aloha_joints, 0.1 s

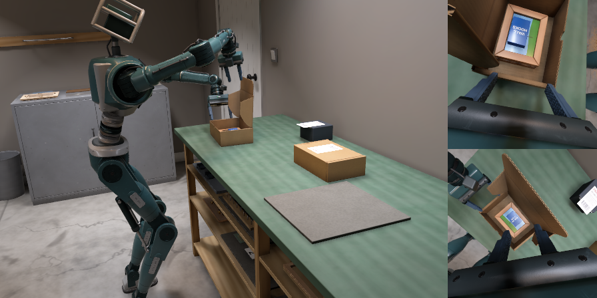R joints 111 26 -93 81 101 -83 -2, 552 -84 305, 25 16 -95, 82 -55 13, 46. L joints 80 33 -90 77 109 -65 -57, 529 79 85, -5 -51 -86, -100 9 1, 93. Torso joints 410. Base. Camera -141 -1844 560, 32 90 -30, 94 -35 -5
[1.401, 0.577, -1.567, 1.352, 1.909, -1.138, -1.002, 0.85, 1.945, 0.461, -1.628, 1.410, 1.769, -1.451, -0.037, 0.42, 0.410, 0.000, 0.000, 0.000]

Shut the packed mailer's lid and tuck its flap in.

[1.390, 0.574, -1.581, 1.362, 1.883, -1.111, -0.995, 0.85, 1.967, 0.231, -1.644, 1.083, 1.740, -1.555, -0.410, 0.42, 0.409, 0.000, 0.000, 0.000]
